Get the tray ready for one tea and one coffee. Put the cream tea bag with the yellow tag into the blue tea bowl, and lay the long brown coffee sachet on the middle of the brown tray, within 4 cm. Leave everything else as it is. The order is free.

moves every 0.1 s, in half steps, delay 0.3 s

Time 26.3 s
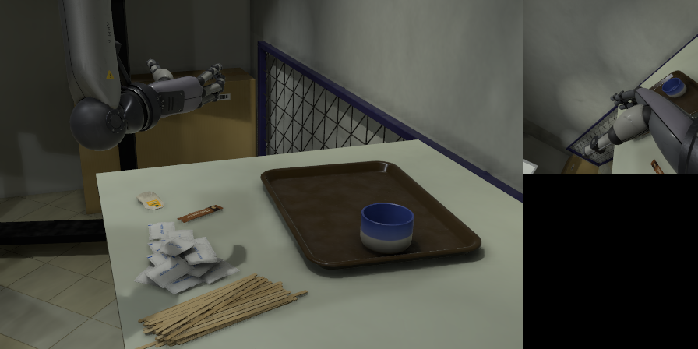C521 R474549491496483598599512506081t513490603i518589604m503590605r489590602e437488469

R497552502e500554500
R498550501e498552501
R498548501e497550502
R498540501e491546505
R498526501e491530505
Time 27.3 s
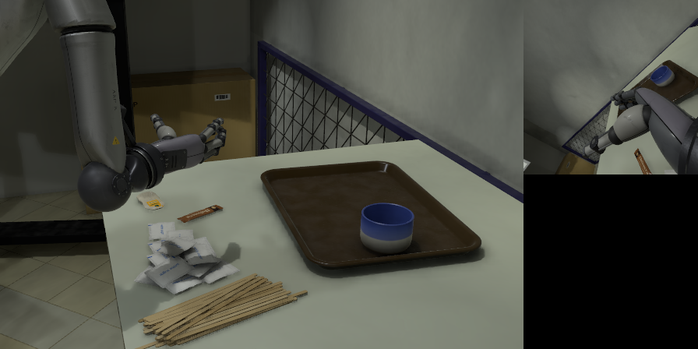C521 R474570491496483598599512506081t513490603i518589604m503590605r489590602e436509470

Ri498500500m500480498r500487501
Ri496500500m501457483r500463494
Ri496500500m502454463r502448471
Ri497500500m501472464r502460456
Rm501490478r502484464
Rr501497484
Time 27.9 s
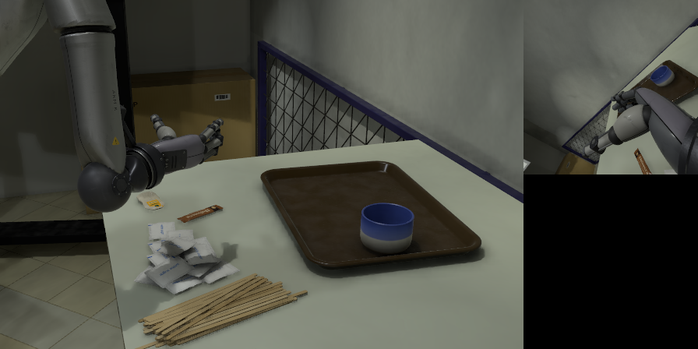C521 R474570491496483598599512506075t513490603i516589604m504566601r489573603e436509469

Rm500499495r500499494
Rt500502501i500498501r500500496
R504504515492500503500t500508501i500491500
R510512535485498509500t500511496i500489496
R519522561474496515500t500511494i500488490
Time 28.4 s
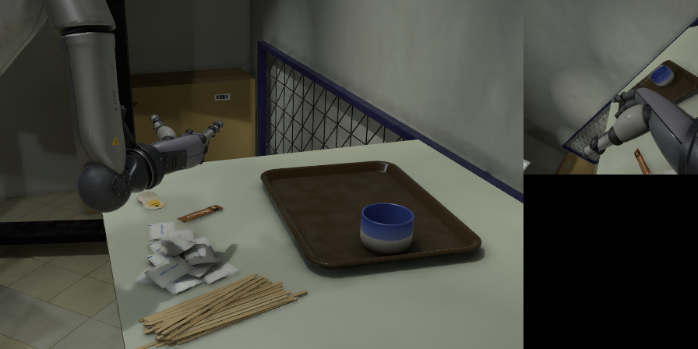C521 R474570491496483598599512506061t513489603i513589604m505537565r492533558e436509469

R525532582467496520500i500489487
R526536586462496522500i501490491
R521534580460498523500i500497496
R515532569460500523500t499497489i500497499
R509532561462502522500t499501488
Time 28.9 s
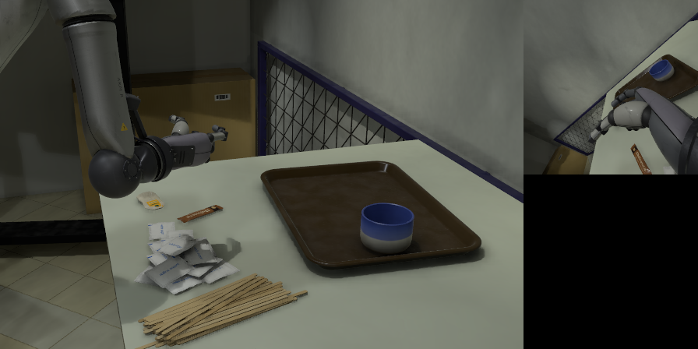C521 R476573498495494600598520506033t517508603i513571595m505537562r492534555e434507476

R504534555460504521500t500507494
R501536550459506519500t500507500i501492498m500500499r500500499
R497538542458510517500t500502497i500499500m501500500r500500501
R494540535459512516500t500500497r500500501
R492540526458514515500m500500501
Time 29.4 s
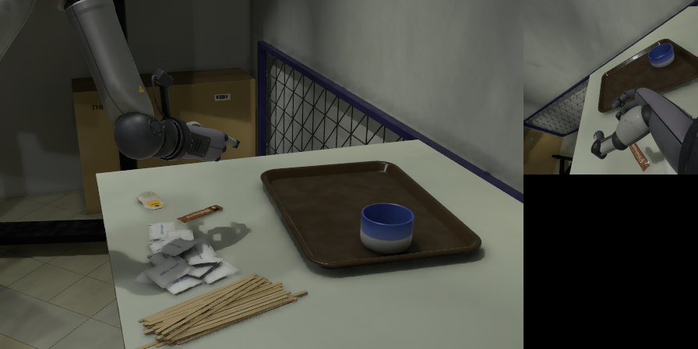C521 R480582513493521598593537498030t513508594i513565591m505537562r492534555e425505491

R491540517459516512500t500502499
R490538510457518510500t500502499i500501500
R489536506458518507500t500502499
R487532500458520505500t500501500e454504528
R486530495458522502500e460496513
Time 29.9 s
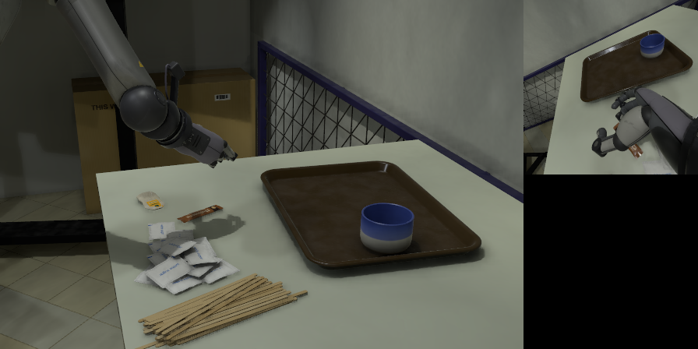C521 R479592520498551586587544476025t513512591i513564591m505537563r492534556e412506506

R485526494460524501500e464490503
R482520493460524498500e459496512
R480516490459524496500e455502517
R477514490459524493500e457502516
R473512485460524491500
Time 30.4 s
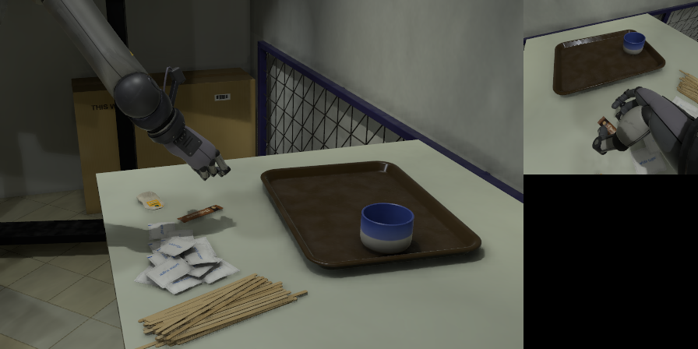C521 R477600519508574567580536452024t513514591i513565591m505537563r492534556e403506510

R469510483462524487500
R467508480462522487500
R467506480463520485500e476502506
R476502486474516490500
R485502491
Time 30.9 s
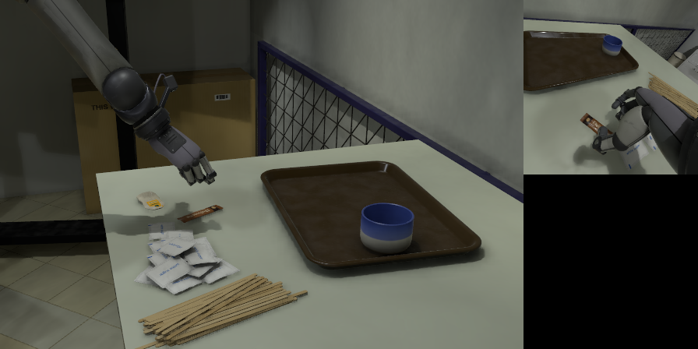C521 R473603516521587544572517433024t513514591i513565591m505537563r492534556e396507513

hold
R497500500
hold
hold
R506518508495500504500
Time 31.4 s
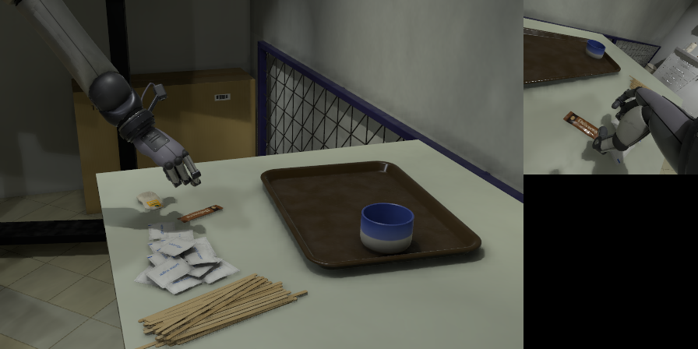C521 R469604512530592527565500424024t513514591i513565591m505537563r492534556e393507513

R514540515492500506500
R523564523489500511500
R527574525489500511500
R522568521490500510500
R514556515493498508500
R506540508e515536526
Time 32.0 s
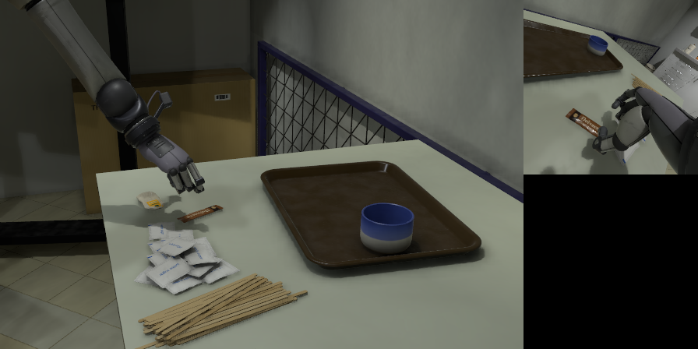C521 R471609514527593523565500424024t513514591i513565591m505537563r492534556e398510515

R501532504t500504500i500496500
R498520501t501505500i501495500
R498512501i501495500
Ri501495501
Ri500495500
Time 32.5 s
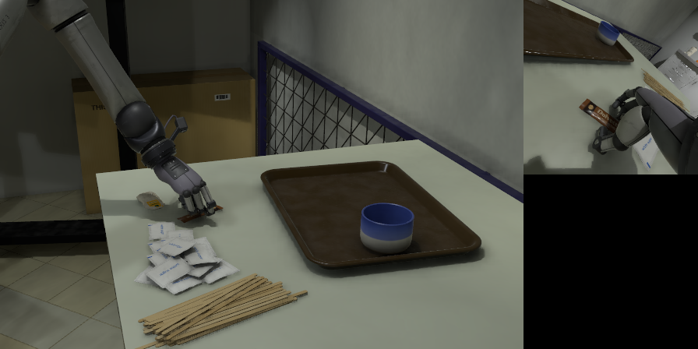C521 R474621517522596519566500425023t513515591i513564591m505537563r492534556e407518521

Rt500502500i500495500
Rt500503500i500495500
Rt500504500i501495500
Rt500504500i500495500
Rt500504500i500495500
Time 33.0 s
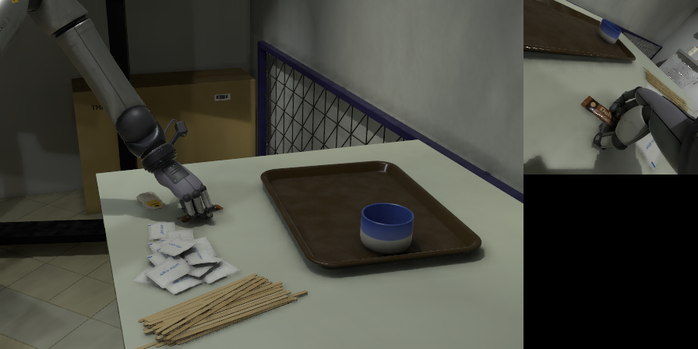C521 R474623517522596519566500425015t514519590i514556592m505537563r492534556e406520522

Rt500504500i500495500
Rt500504500i501495500
Rt500504500i501495500
Rt500504500i501495499
Ri501495499
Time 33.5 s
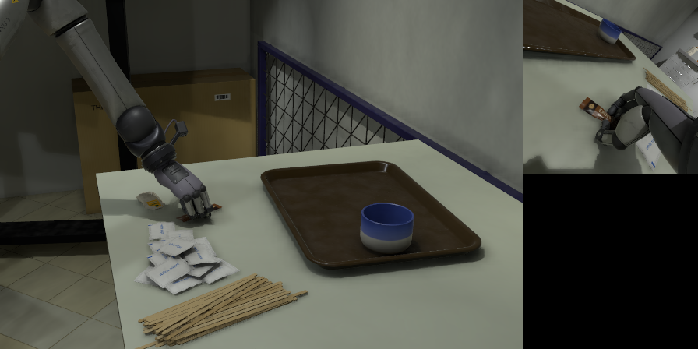C521 R474623517522596519566500425006t515524590i515549592m505537563r492534556e406520522

Rt500504500i501495499
Rt500504500i500496499
Rt500505500
Rt500502499r500500499
Rt500505497i501495496m500500498r500500497
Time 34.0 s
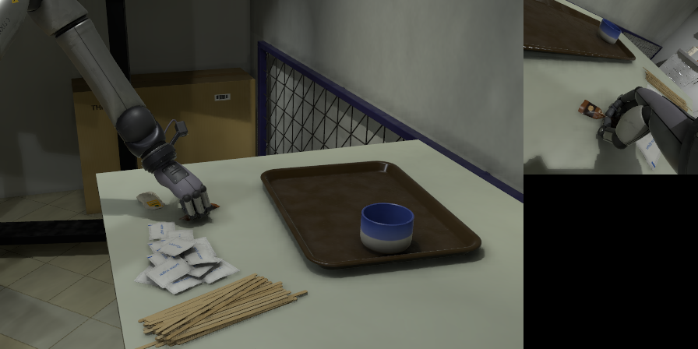C521 R474623517522596519566500425000t515529590i517542592m505537563r492534556e406520522

Ri501494496m500500497
R497498500r500500497
R497490500i501495498m500500497
R498474501500502500500r500500498
R503452500t500505498m500500497r500500498
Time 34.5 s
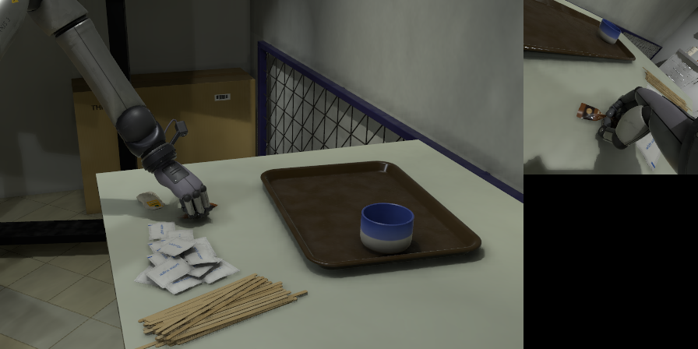C521 R474623517522596519566500425000t515528591i516542591m505537560r492534553e406520522

R507436499t500504498i500497498
R514432499r500501499
R517442499
R513462500e512472463
hold
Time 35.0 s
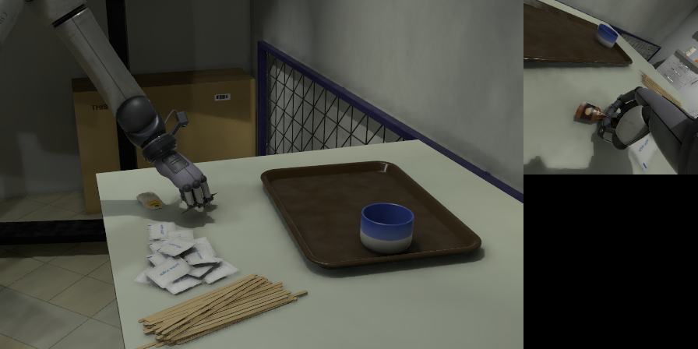C521 R475615517522596519565500424000t514528591i516541591m505537557r492534550e407512515

Rm500500501r500500501
hold
Ri500497499
hold
hold
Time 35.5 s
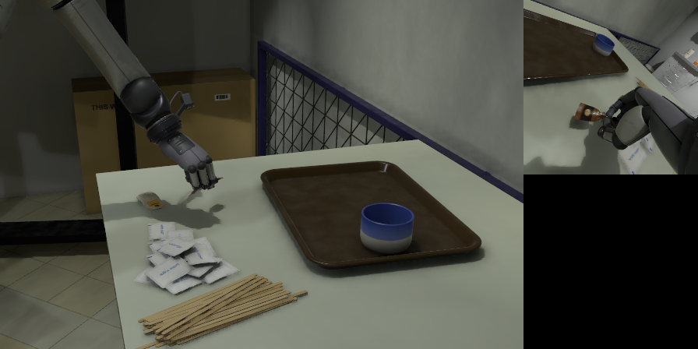C521 R477609517522596519565500424000t515528591i516541590m505537557r492535551e409509511

hold
R497496500
hold
hold
hold
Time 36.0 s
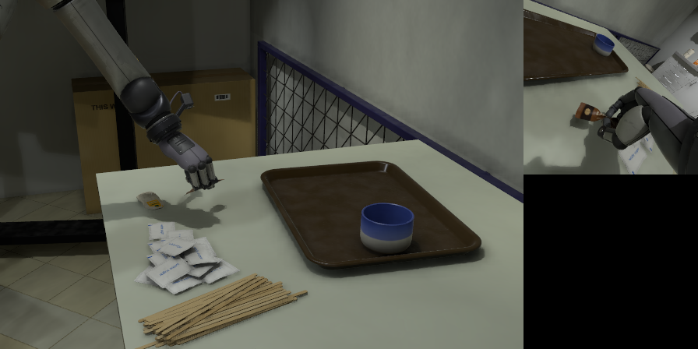C521 R477609517522596519565500424000t515528591i516541591m505537557r492535551e409509511

hold
R520494500502498499500
R546490500502494499500
R581484500500492497500
R607480501500488497500
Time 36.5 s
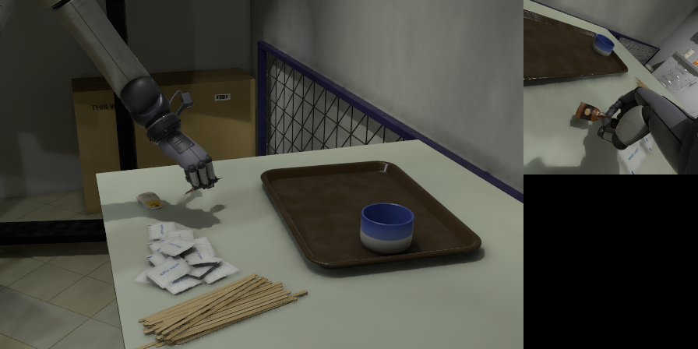C521 R477609517522596519565500424000t515528591i516541591m505537557r492535551e409508510

R624478500501488494500e583518461
R631480500501486494500e590526456
R634484500501486494500t500505498
R635490502501484494500
R635496502501484494500i501496498m500500499r500500499
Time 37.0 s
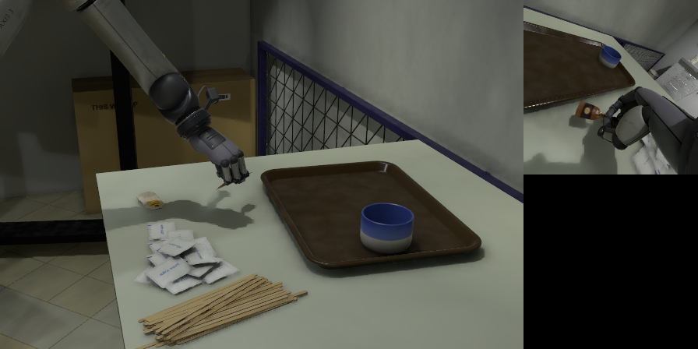C521 R494606518522595521570499428000t515528591i516541591m505537557r492535551e419510506

R637504500501484494500t501506497m500500498
R637512500501484494500r500500498
R632522501502486493500m500501498r500501498
R614534500502488493500
R592548497501490494500
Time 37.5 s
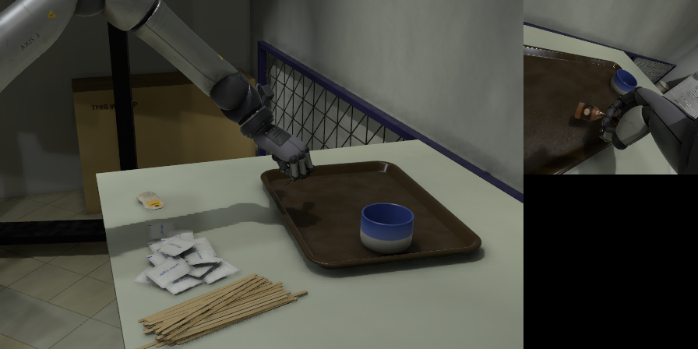C521 R522605518522595523577498436000t515528591i517541591m505537556r492535550e438520497

R556556497
R526560498
R507550502
R498538501t499505498i500497498
R498520501t499504498m500499501r500499501
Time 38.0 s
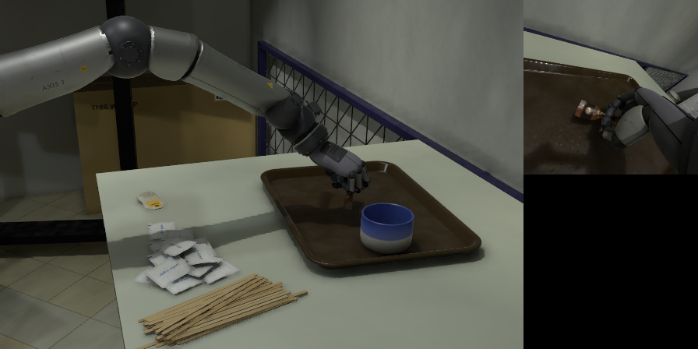C521 R544613518523594525582496443000t516528591i517541591m505538554r492536548e452542492

Rm500499502
R498500501502498499500r500499502
hold
Rm500500501
hold
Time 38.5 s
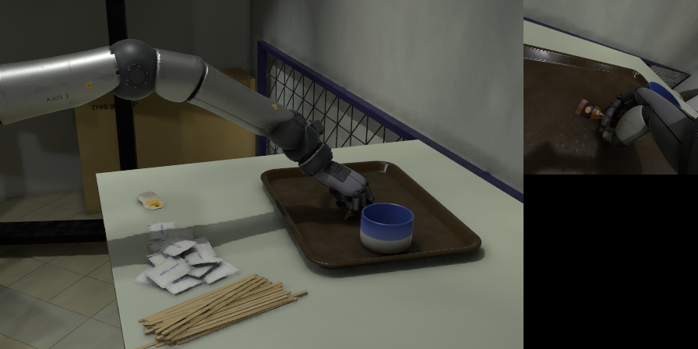C521 R546621518523594525582495443000t516528591i517541591m505537556r492535549e453549493

Rt500504498i500499499m500500501
Rt500499500i499507502m500500502r500500502
Rt499492500i498517502m500500504r500499504
Rt499488500i497520501m500500505r500499504
hold
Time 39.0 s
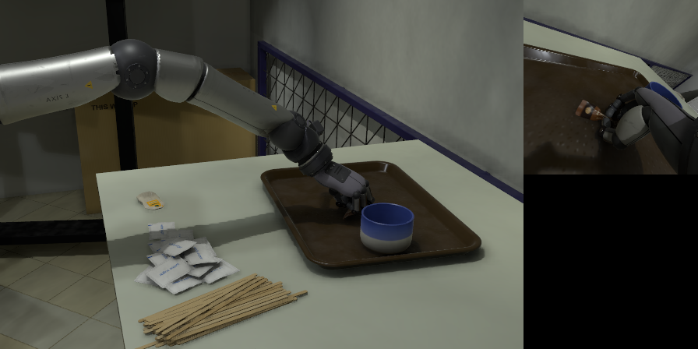C521 R546621518523594526582495444000t515528591i517541590m505537557r492535550e453549493

Rr500500502
Rr500500501
hold
R496494498
R498484497499502498500
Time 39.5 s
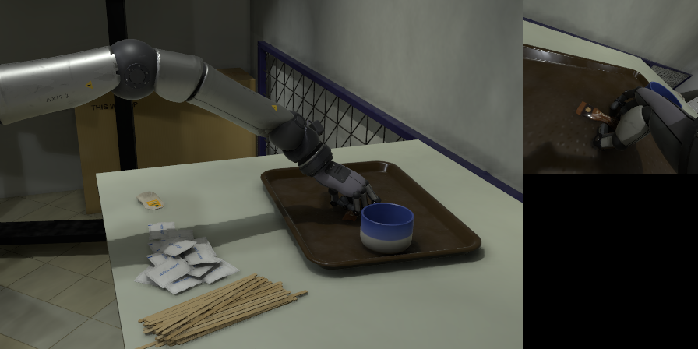C521 R546621518523594526582495444019t514517591i514562592m505537562r492534555e453549493

R496468495
R496450495e499466486
R492434493
R489422489
R483422485
R482432483
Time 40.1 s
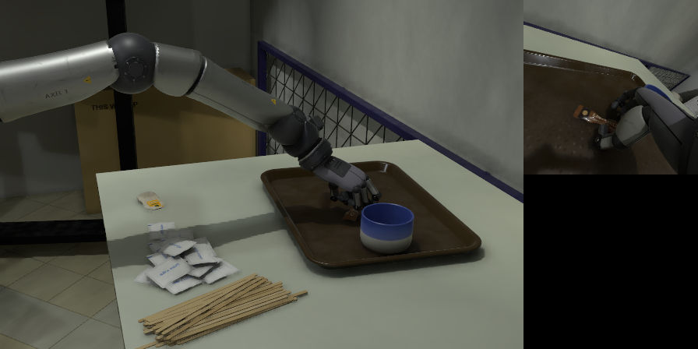C521 R546617518524594525582494443020t514517591i514562592m505537562r492534556e452546492

R483450485
R490470490
hold
hold
hold
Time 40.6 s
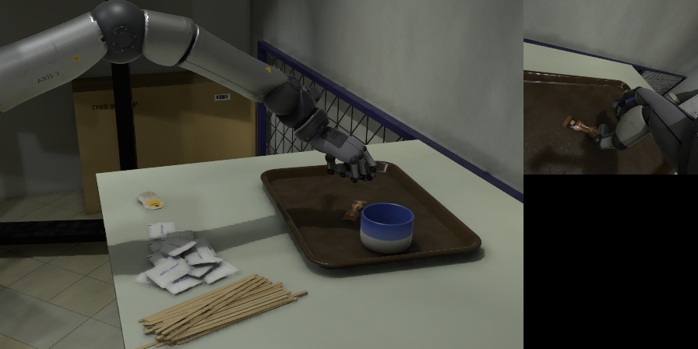C521 R543603515524594526582494443020t514517591i514562592m505537562r492534556e450533488

hold
R497498500t500499502i499502503
Rt500493509i498509510
Rt501483513i498519512
Rt500477509i500520508
Rt499482504i501515502
hold
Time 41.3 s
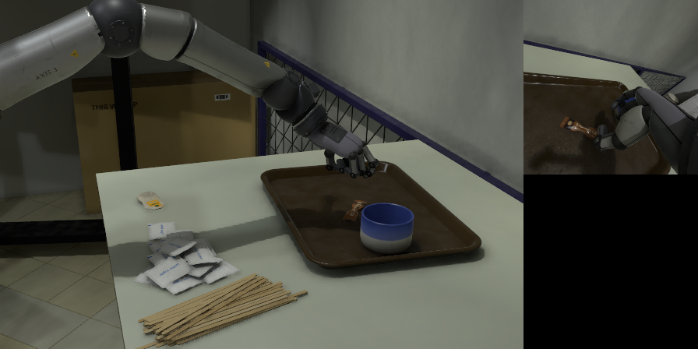C521 R543601514524594525582495443024t514514594i513566597m505537562r492534556e449532487

Rt499496499
Ri500501500
R496498501t499504501i500498501
R481496502500494500500t500514501i500490501
R461492505501486502500t500515501i500488501
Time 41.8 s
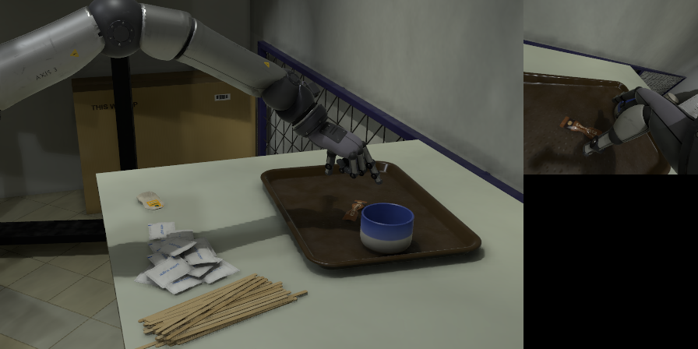C521 R543601514524594525582495443059t513491604i513589604m505537562r492534556e449532487

R431488508501474502500i500488500
R405484511501464502500t500503500i500495500m500500499r500500499e450416488
R386482512501458502500t500501500m499500500r500501500
R379484513501454502500i500499500m499500500r500501500
R377486511501454504500m500500501r500500501
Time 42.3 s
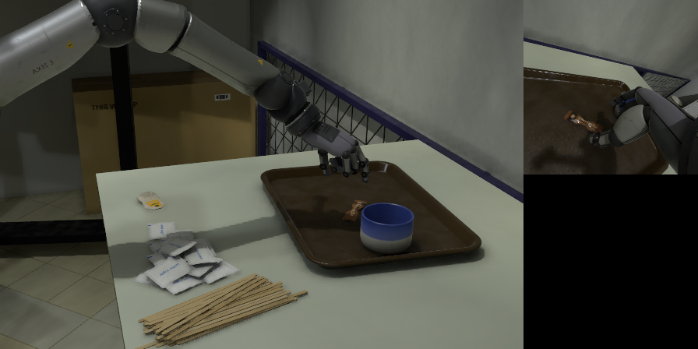C521 R538601515522594527586495448038t513505605i513576605m505537562r492534556e447526487

R376490513501454504500m501500500
R376492513501454504500
R376496513501454504500
R377498514502454503500e422482550
R380500515502454503500e434482529
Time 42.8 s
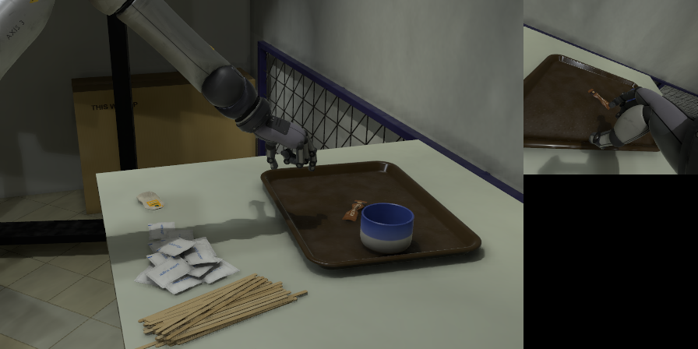C521 R514598518511594534597496478036t513506605i513573605m505537563r492534556e430510493

R380502515501454502500
R379504517501454502500
R379508517502452503500
R379510517501452504500
R379514517501452504500
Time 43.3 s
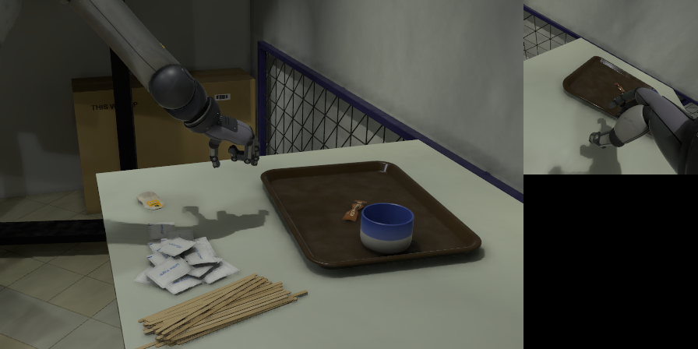C521 R486598521497593536599498514036t513506605i513573605m506537562r492534556e410506506

R379514517500454503500e460490503
R395514515501460502500e466494506
R416510512501468502500e475498507
R448508508501478502500e487498503
R474504505
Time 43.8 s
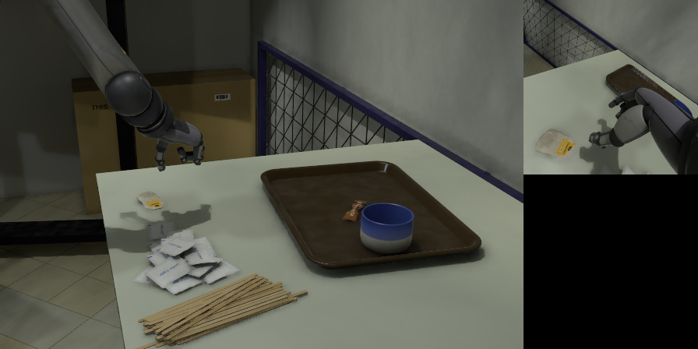C521 R463600524485593534591500542036t513506605i513573605m506537562r492534556e403503506

hold
hold
hold
hold
R495516506500502500500
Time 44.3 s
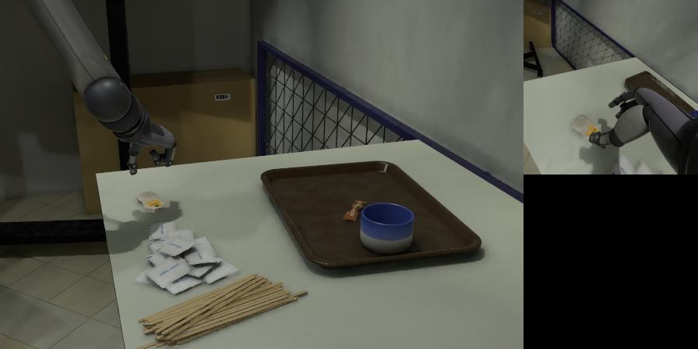C521 R452601525479593532583500555036t513506605i513573605m506537562r492534556e400503507

R493536513
R487560520500504500500
R487570523500504500500
R486566518500504500500
R490554513500504500500
R492542506
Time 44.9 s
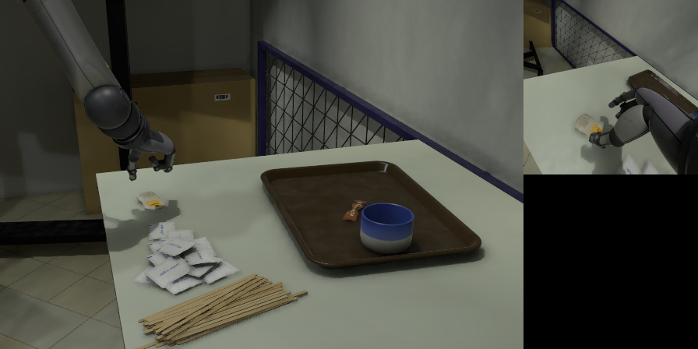C521 R451606527479592532584500555036t513506605i513573605m506537562r492534556e402506510

R494532502t500503500i500495500
R496520501t500504500
R497510500i500495500
Rt500503500i500495500
R498500501t500504500i500495500
